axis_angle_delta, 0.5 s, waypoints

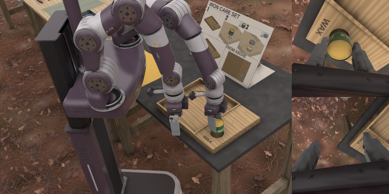R 303 -177 1027, 0 0 -100, 0 100 0, 94. L 435 -57 910, 1 0 -100, 33 94 1, 52. Base. Camera 480 -1138 1993, -21 73 -64, 98 16 -14

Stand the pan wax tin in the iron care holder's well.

right position: 0.0 0.0 0.0; rotation: -0.68 -0.73 -0.05 0.1
left position: -0.3 0.1 -3.5; rotation: -0.57 -0.80 -0.19 0.2; gripper: 4.2
base: 0.0 0.0 0.0
